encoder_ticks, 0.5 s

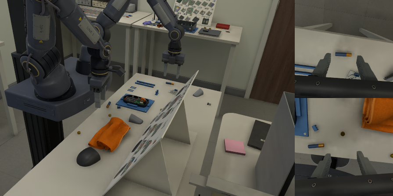R joints 2 25 34 141 -51 41 -117, 256 -111 868, 0 0 -100, 22 -98 0, 56. L joints 8 29 -9 106 -22 42 -85, 434 323 854, 0 0 -100, 100 8 0, 56. Torso joints 489. Base. Camera 725 -910 1413, -28 83 -49, 93 36 7
2076,2335,2433,3649,1466,2518,722,56,2143,2380,1946,3251,1792,2523,1077,56,489,0,0,2048

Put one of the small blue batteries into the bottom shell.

2074,2338,2431,3648,1463,2518,725,56,2136,2401,1935,3256,1785,2498,1106,56,489,0,0,2048
